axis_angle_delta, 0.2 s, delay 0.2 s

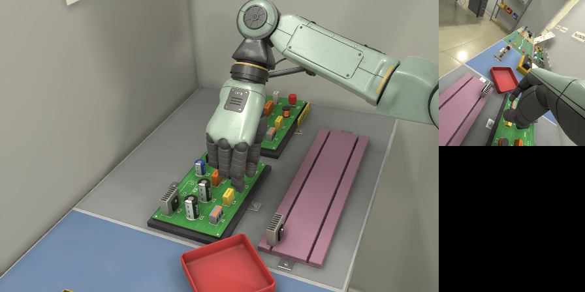R 522 67 98, 1 0 -100, -2 100 0, 12, tips 20 34 149, 21 78 150, 8 52 89, -14 49 79. Base. Camera 217 639 603, 43 -71 -56, -87 -48 -7

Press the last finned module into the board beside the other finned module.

position: -6.9 3.2 -0.2; rotation: 0.21 0.39 0.90 1.2; gripper: 1.2; thumb: 0.0 0.0 0.0; index: 0.0 0.0 0.0; middle: 0.0 0.0 0.1; ring: 0.0 0.0 0.0
base: 0.0 0.0 0.0
